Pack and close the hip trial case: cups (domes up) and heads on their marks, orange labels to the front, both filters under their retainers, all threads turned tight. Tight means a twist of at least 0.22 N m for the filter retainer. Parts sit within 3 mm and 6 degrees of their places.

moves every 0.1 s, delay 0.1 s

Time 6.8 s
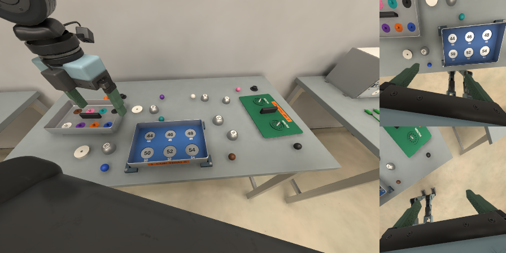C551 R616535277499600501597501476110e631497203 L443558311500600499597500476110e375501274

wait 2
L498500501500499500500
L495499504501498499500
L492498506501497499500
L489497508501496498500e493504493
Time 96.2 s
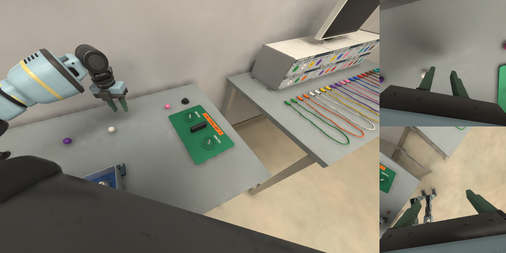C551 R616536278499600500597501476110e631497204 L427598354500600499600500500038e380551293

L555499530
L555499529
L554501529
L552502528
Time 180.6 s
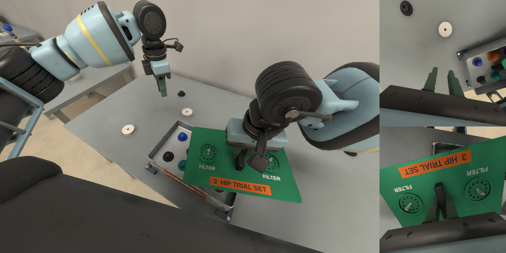C551 R536582291499600501401499515016e609542270 L474575351499600498543499410026e411536312

R453499510500518501500
R455501510500517501500
R460504509500516500500
R474509506500510500500
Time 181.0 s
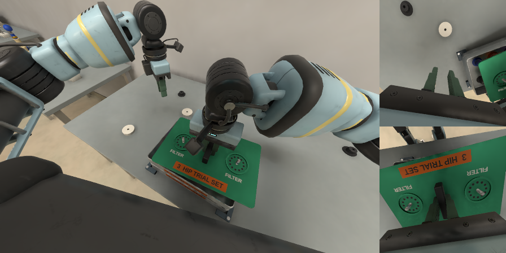C551 R513583296499600500410499544016e590541281 L474575351499600498543499410026e411536312

R488512503
R498508500
hold
hold
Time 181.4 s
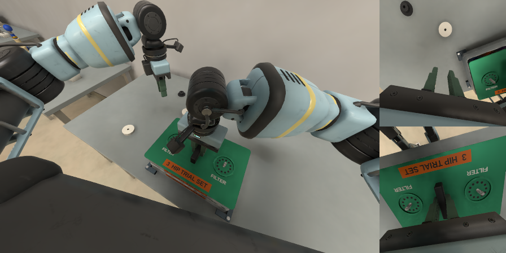C551 R508588297499600501413499549016e583543283 L474575351499600498543499410026e411536312

R500499500
hold
R501499501499500500500
R502499502498500500500
R502499503498500500500
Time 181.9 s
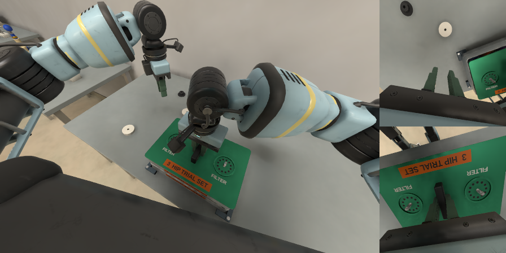C551 R508588298499600500413500549016e584544283 L474575351499600498543499410026e411536312

R502500503498500500500
R501503501
R500505500
R500503501
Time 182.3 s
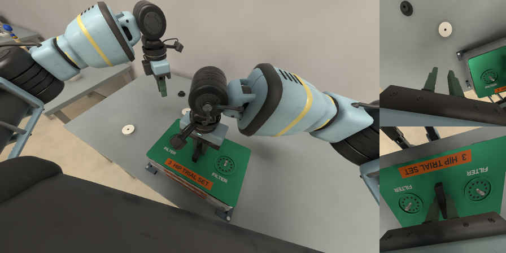C551 R509589299499600497413501549016e584544283 L474575351499600498543499410026e411536312

R500500502
R499498502
R499499503
R500501502501500500500
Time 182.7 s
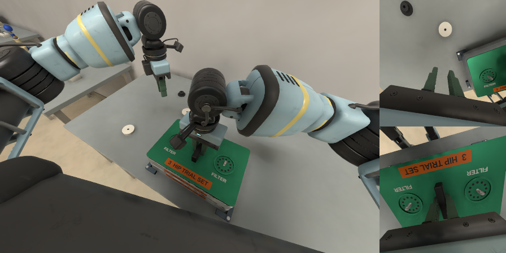C551 R509590299499600497413501549016e583545283 L474575351499600498543499410026e411536312

R501503501503500500500
R501504501503500500500
R501505501503500501500
R501504500502500501500
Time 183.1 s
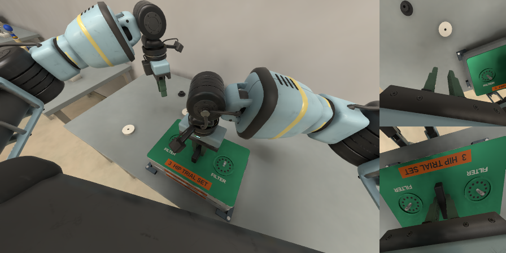C551 R509591299500600500413500549016e583545283 L474575351499600498543499410026e411536312

R501503499
hold
hold
R501500499
R501496499
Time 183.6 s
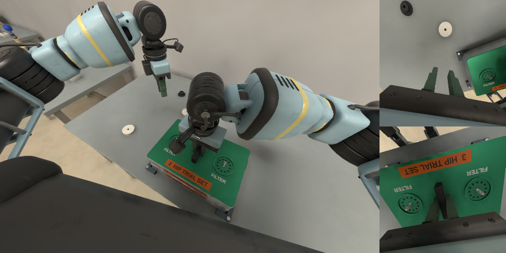C551 R509591299500600501413500549016e583545283 L474575351499600498543499410026e411536312

R501492500
R500490501
R500493500
hold
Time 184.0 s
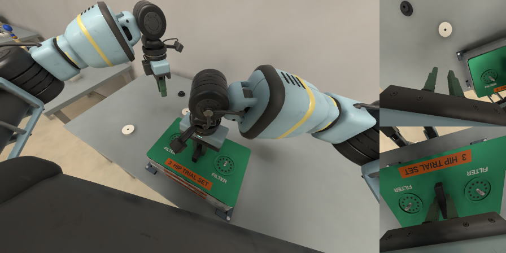C551 R509588299499600502413499549016e584544283 L474575351499600498543499410026e411536312

hold
hold
R499498500499500500500
R499499500498500500500
R499499500497500500500
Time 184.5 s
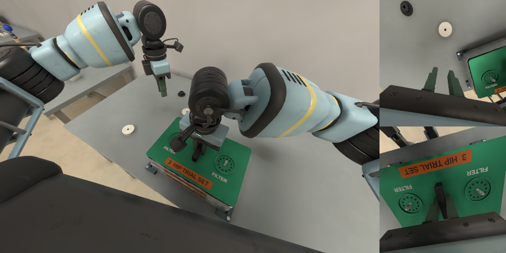C551 R509588299499600501413499549016e584544283 L474575351499600498543499410026e411536312

R500500500497500500500
R500502500
R500504500
R499503501
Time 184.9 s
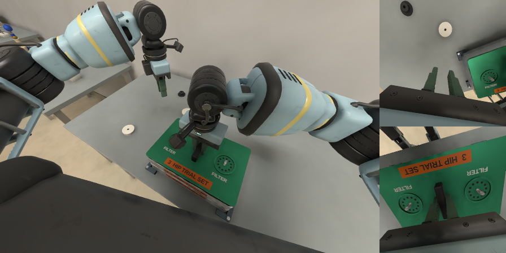C551 R509589299499600497413501549016e583545283 L474575351499600498543499410026e411536312

R499500502
R499499503
R499499504
R499501504501500500500
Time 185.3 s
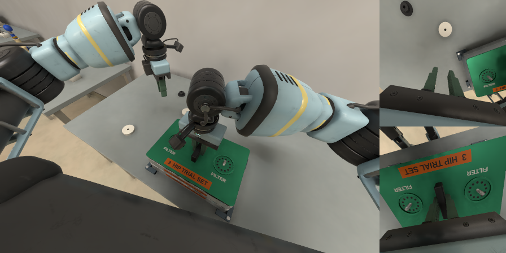C551 R508590299500600497413501549016e583545283 L474575351499600498543499410026e411536312

R499503503503500500500
R499505503504500500500
R499505503503500501500
R500504501
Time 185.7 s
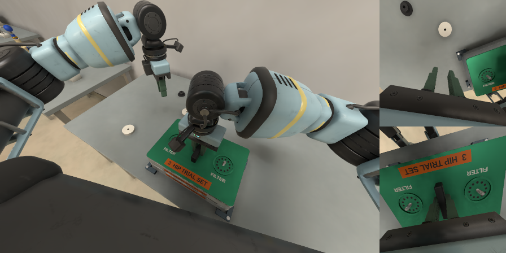C551 R508591300501600500413500549016e583545283 L474575351499600499543499410026e411536313

R500503500
hold
hold
hold
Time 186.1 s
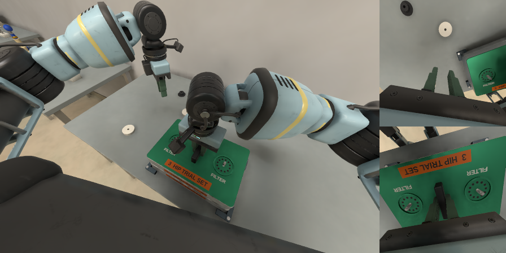C551 R509591299500600501413500549016e583545283 L474575351499600498543499410026e411536312

R500499500 L500500500
R500496500
R500492500501500501500
R500490500
R500493500
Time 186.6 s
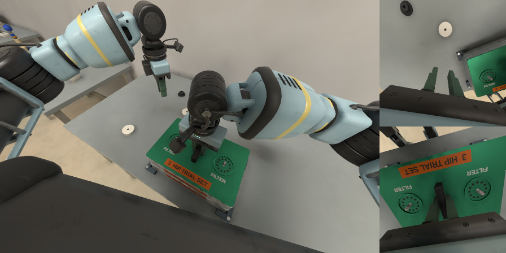C551 R508589299499600501413499549016e584545283 L474575351499600498543499410026e411536312

hold
hold
R500498500499500500500
R499498500498500500500
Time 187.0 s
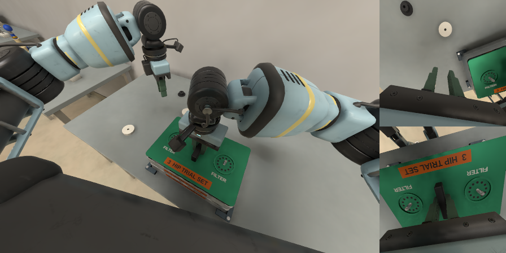C551 R509588299499600501413499549016e584544283 L474575351499600498543499410026e411536312

R499499500497500500500
R499500500497500500500
R500502500
R500504500
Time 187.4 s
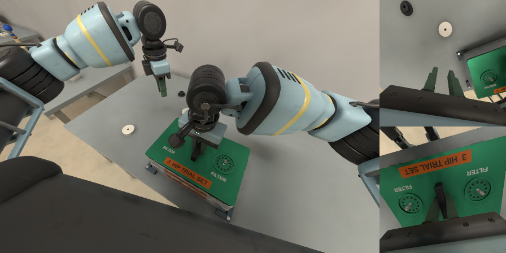C551 R508588299499600497413501549016e583544283 L474575351499600498543499410026e411536312

R500503501
R499501502
R499500503
R499500504
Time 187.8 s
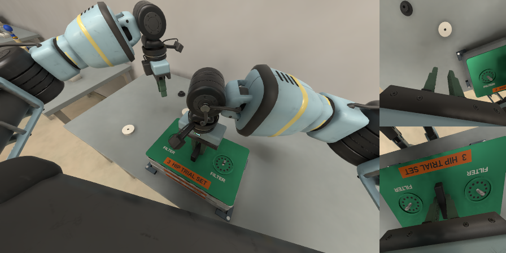C551 R508589300499600498413500550016e583545283 L474575351499600499543499410026e410536312

R499502504
R499505503502499500500
R500506501503499500500
R500508499503500500500
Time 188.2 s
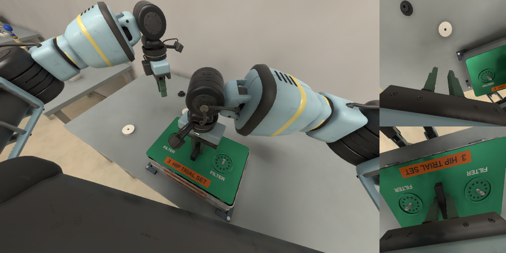C551 R508589300499600500413500549016e583545283 L474575351499600498543499410026e411536312

R500508498
R501508497
hold
hold
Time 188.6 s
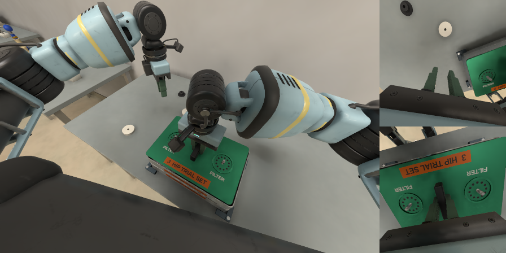C551 R508589300499600503413498549016e583545283 L474575351499600498543499410026e411536312

R501508497
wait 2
R501504497
R501501497
R501497498
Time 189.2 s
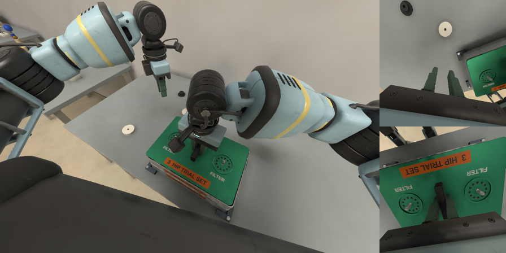C551 R508589300499600502413498549016e583545283 L474575351499600498543499410026e411536312

R501493499
R500493499
hold
hold
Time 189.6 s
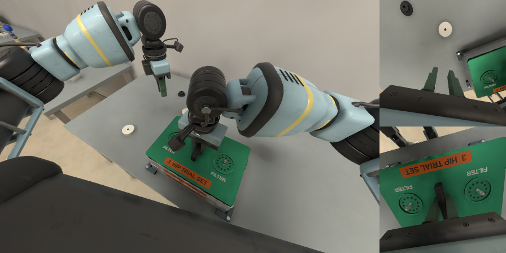C551 R508588299499600501413499549016e583544283 L474575351499600498543499410026e411536312

hold
R500498499498500500500
R500498498496500501500
R501499498495500501500
R501500499496500500500
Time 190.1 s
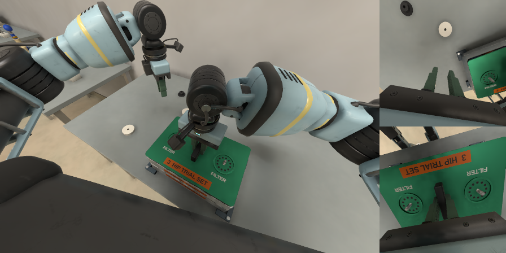C551 R508588299499600498413500549016e583544283 L474575351499600498543499410026e411536312

R500502499
R500505499499500500500
R500503501
R500500503
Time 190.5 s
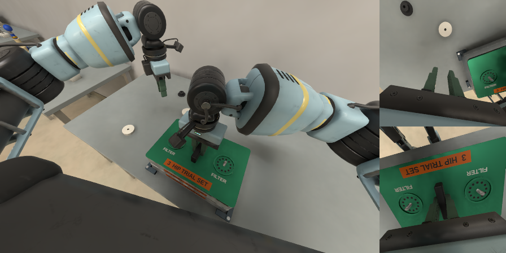C551 R508589298499600494413502549016e583545283 L474575351499600498543499410026e411536312

R499499503
R499499503
R499501502502500500500
R499503502503500501500
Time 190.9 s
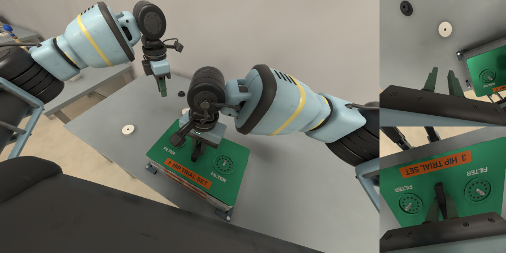C551 R508589299499600494413502549016e583546283 L474575351499600499543499410026e411536312

R499504502503500501500
R499504501503500500500
R499503500
R499503499
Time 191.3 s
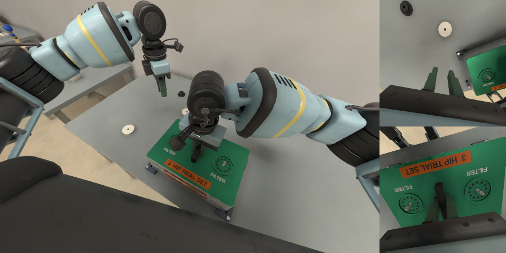C551 R508591299499600498413500549016e583546283 L474575351499600499543499410026e411536313

hold
hold
R499499499
R499495499
R500491499
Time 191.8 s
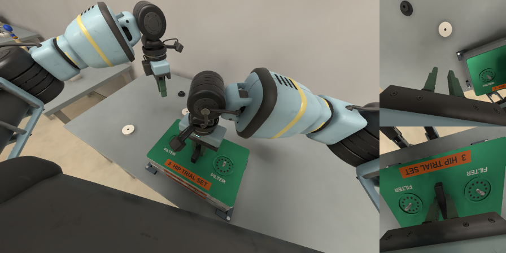C551 R508591299499600498413500549016e583546283 L474575351499600498543499410026e411536312

R500490500
R500493500
hold
hold
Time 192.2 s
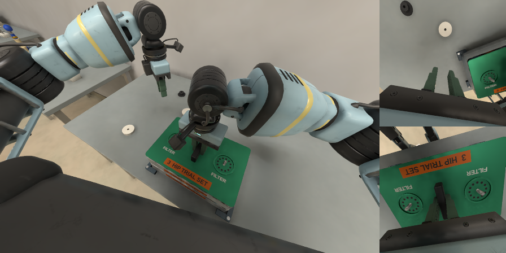C551 R508588299499600499413499549016e583544283 L474575351499600498543499410026e411536312

hold
R501498500499500500500
R501497500497500500500
R501497500496500499500
R501498500497500499500
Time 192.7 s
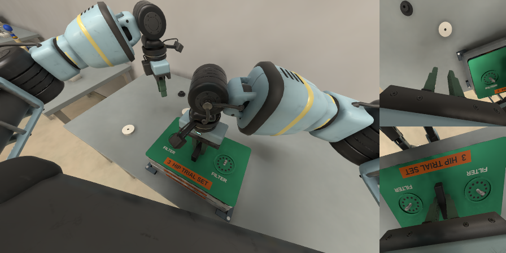C551 R509587299499600497413500549016e583544283 L474575351499600498543499410026e411536312

R501501500
R501504500
R500503500
R499500502
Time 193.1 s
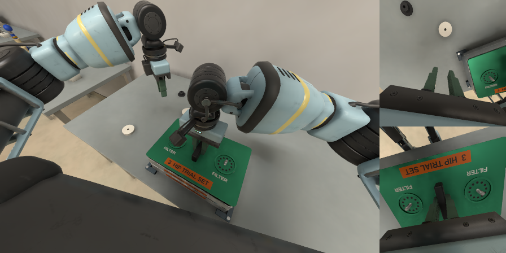C551 R509588299499600494413503549016e583545283 L474575351499600498543499410026e411536312

hold
R500499502
R500501501501501500500
R500503501502501500500
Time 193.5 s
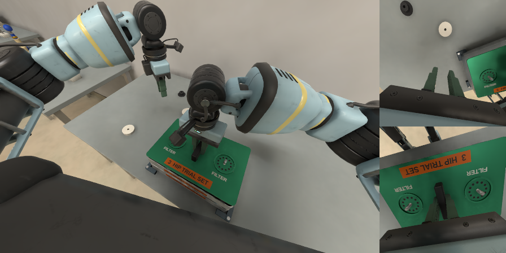C551 R509589299499600494413503549016e583545283 L474575351499600498543499410026e411536312

R500504501503501500500
R500504501503501500500
R501503500
R501501499
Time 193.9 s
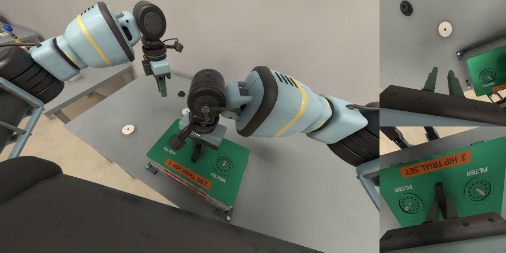C551 R508590299499600498413500549016e583546283 L474575351499600498543499410026e411536312

hold
hold
R501499499
R501499498
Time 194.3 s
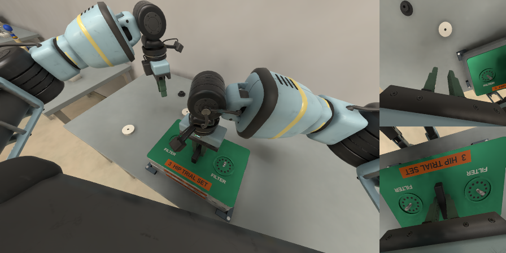C551 R509591299499600498413501550016e583546283 L474575351499600498543499410026e411536312

hold
hold
R500500499500500500510
hold
hold
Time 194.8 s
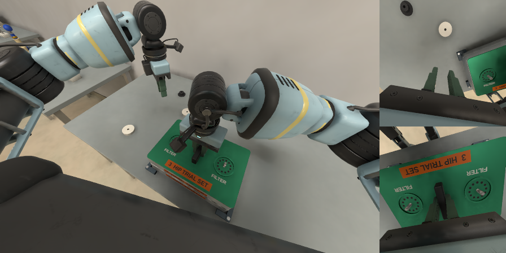C551 R509591299499600498413501550021e584546283 L474575351499600498543499410026e411536312

hold
R501499500 L501501501500500500505
R501492500 L505504503
R503483501 L511508507500500500517
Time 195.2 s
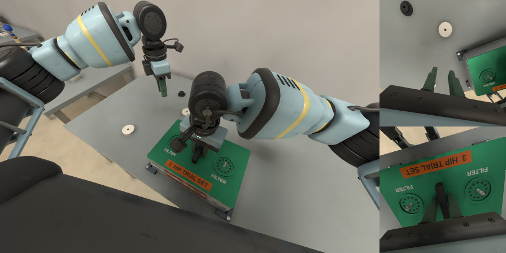C551 R509590298499600498413501550026e584546283 L475575351499600498543499410031e411536312

R510472503500497500500 L521516514
R519465505500492500500e515472495 L530523521500500500517
R527471506500481500500e522472491 L536530524
R532483506500471499500e525476488 L536534524501500499507
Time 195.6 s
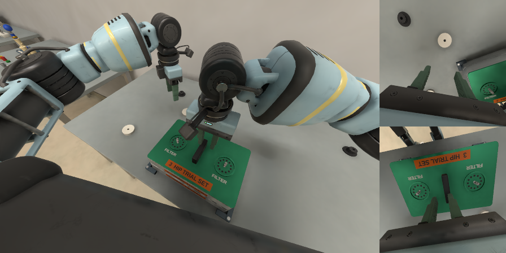C551 R515577300499600498409500541026e587538282 L485583359499600498543498410061e421538315

R538492507500467499500e528488486 L528539519
R541497508500466500500e531500484 L518542512
R544499509500465500500 L509533507
R545500510500465500500 L504521503
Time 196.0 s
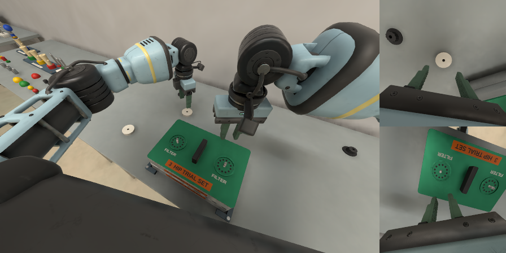C551 R532574303500600498400500493026e600533276 L496600365500600498543498410065e436545316

R545500509500466500500 L501510501
R545500509501466499500 L500503500
R544501509501465499500e525493478
R544501509500465500500e523492478
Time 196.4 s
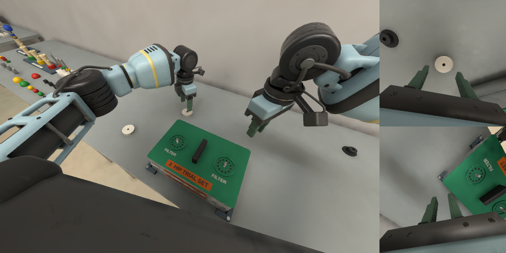C551 R551574307501600499417500444026e612536267 L496604366500600499543499410065e437548316

R545499510500466500500e521499479
R545500509500466500500e518502480
R545499510500465499500e516502481
R544500509500465499500
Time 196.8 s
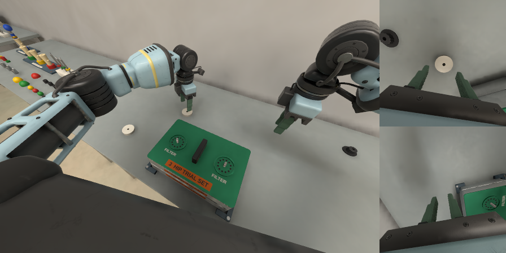C551 R571574312501600500456500410026e622535258 L496604366500600499543499410065e437549316

R542502508499467500500
R539499509499470500500
R529500506500477500500
R518500504500485500500
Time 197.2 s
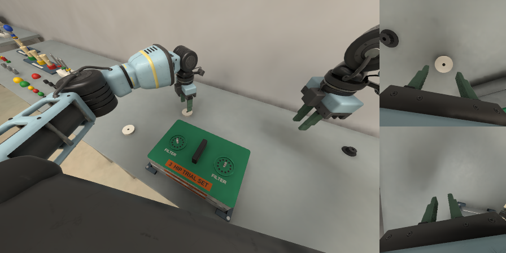C551 R589574315501600499501499400026e627536252 L496604366500600499543499410065e437548316

R509500502500493499500
hold
hold
R499500500500500500500 L501506500
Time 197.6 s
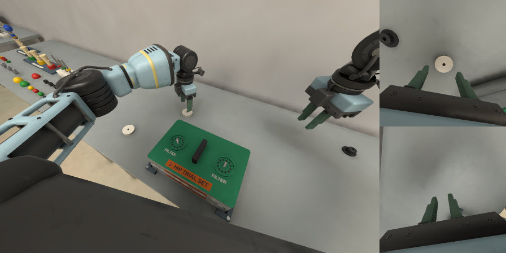C551 R592575316501600500510500401026e628536250 L496604366500600499543499410065e437548316

L503513499
L503521499500500501500
L502525500
L501522500
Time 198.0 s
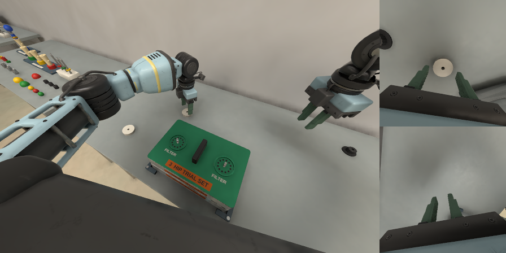C551 R592575316501600500510500401026e628536250 L497611366499600499543499410065e439551316

R500500500 L500513500
L500506500
hold
hold
